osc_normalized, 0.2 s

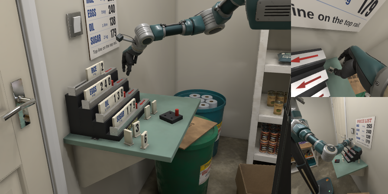R 616 -261 944, 19 8 -98, 64 -76 6, 21, tips 15 22 124, 15 72 126, 6 44 74, -10 40 66, -22 39 59. Base. Camera 128 951 1331, 29 -88 -37, -95 -30 -4

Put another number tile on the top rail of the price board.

[0.006, -0.025, -0.195, 0.010, -0.007, -0.050, 0.57, 0.000, 0.000, 0.000, 0.000, 0.000, 0.000, 0.000, 0.000, 0.000, 0.000, 0.000, 0.000, 0.000, 0.000, 0.000, 0.000, 0.000, 0.000]
